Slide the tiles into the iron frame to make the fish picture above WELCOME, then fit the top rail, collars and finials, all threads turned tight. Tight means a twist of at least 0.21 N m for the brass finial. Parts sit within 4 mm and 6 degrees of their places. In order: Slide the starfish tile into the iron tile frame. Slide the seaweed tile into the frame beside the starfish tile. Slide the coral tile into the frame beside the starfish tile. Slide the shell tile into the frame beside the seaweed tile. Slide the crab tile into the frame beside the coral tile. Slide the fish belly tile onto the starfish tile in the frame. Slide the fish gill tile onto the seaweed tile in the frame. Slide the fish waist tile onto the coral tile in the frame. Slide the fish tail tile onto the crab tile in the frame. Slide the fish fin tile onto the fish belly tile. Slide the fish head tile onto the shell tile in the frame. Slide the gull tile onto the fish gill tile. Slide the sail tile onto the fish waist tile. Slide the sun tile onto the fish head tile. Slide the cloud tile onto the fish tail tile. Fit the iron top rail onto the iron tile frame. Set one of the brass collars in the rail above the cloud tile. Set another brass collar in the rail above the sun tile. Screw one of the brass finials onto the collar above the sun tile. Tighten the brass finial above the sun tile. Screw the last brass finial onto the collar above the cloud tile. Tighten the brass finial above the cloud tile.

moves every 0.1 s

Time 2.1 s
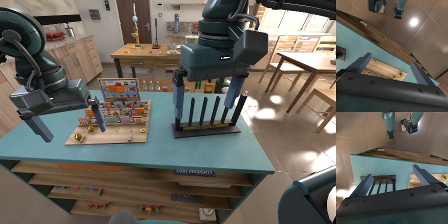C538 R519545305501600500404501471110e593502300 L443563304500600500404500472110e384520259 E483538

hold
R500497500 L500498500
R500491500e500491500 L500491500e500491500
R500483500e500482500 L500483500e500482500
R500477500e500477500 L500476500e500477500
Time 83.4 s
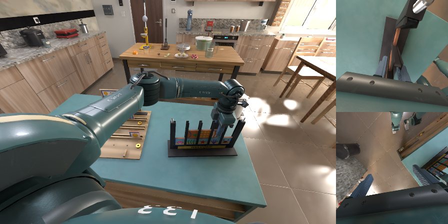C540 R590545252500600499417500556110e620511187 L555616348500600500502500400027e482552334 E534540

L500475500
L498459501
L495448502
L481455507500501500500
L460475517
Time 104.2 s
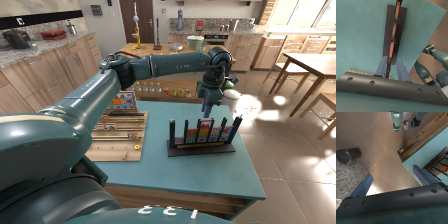C540 R590545252500600499417500556110e623511189 L537590349500600500501500400027e462541339 E534540

B483528460
B486524466
B490516477
hold
hold
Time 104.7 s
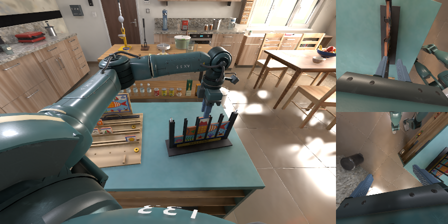C540 R590545252500600499417501556110e621511187 L537590349500600500501500400027e463541340 E534540

hold
hold
hold
hold
hold
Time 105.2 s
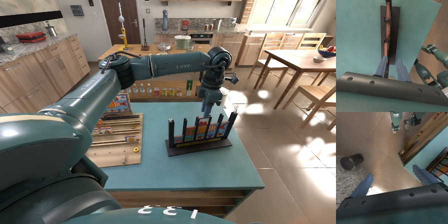C540 R590545252500600499417500556110e620511187 L537590349500600500501500400027e462541340 E534540

hold
hold
L485496504
L469493508500499500500
L452495512
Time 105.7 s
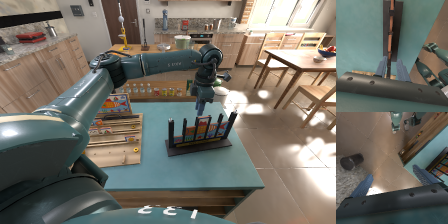C540 R590545252500600499417500556110e620511187 L528588351500600501502501400027e456540340 E534540

L442500515500499500500
L438504516500499500500
L438505516500499500500
L437507516
L437509516500499501500
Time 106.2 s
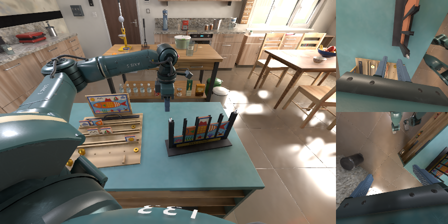C540 R590545252500600499417500556110e620511187 L495591360500600501504501400027e427542335 E534540

L437510516500498501500
L438510516
L438511516499499500500
L438512516
L439513515500499500500
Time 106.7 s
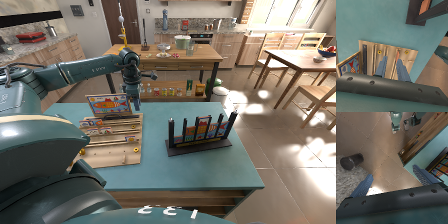C540 R590545252500600499417500556110e620511187 L461597368500600500506500400027e405543322 E534540

L439514515
L439515516500499500500
L439516516500499500500
L439517515500498501500
L440519515
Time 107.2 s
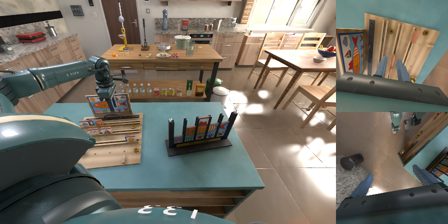C540 R590545252500600499417500556110e620511187 L429605377500600500509500400027e394542311 E534540

L441522515
L443525514500499500500
L446529514
L452533513501499500500
L466532509
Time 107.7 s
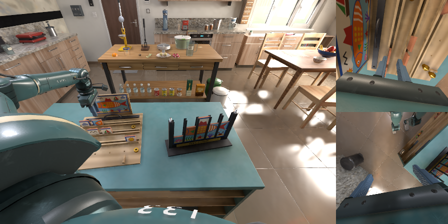C540 R590545252500600499417500556110e620511187 L402619383500600500510500401027e395543311 E534540

L481528505
L493517502
hold
L500500500
hold
L500501500
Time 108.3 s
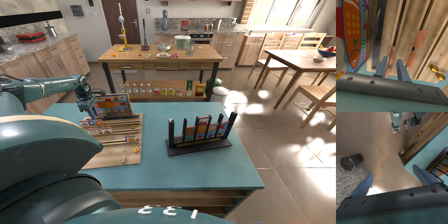C540 R590545252500600499417500556110e620511187 L397626385500600501510501401027e397545314 E534540

L498509500
L497518500499500501500
L498521500
L500519500500500500473
L500511499
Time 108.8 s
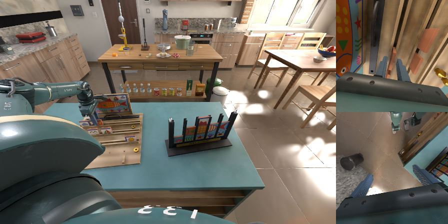C540 R590545252500600499417500556110e620511187 L396635384500600500510500401021e399548316 E534540

hold
L500500500
hold
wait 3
L500498500
L500489500
